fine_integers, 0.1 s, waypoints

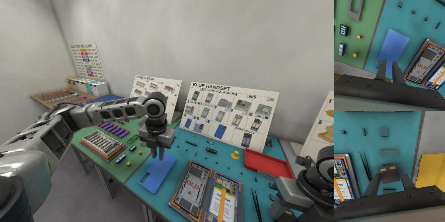R 403 -171 27, 0 0 -100, 21 -98 0, 52. L 357 222 84, 0 1 -100, 16 -99 -1, 17. Base. Camera 119 46 421, 77 45 -46, 50 -87 0
40278,-17079,2690,-31210,-3321,19,5168,35695,22205,8388,-31247,-2504,-87,1677,0,0,0

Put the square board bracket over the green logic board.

40618,-14027,4686,-31206,-3148,27,4695,35687,22212,8391,-31285,-2415,-123,1677,17,-9,-6
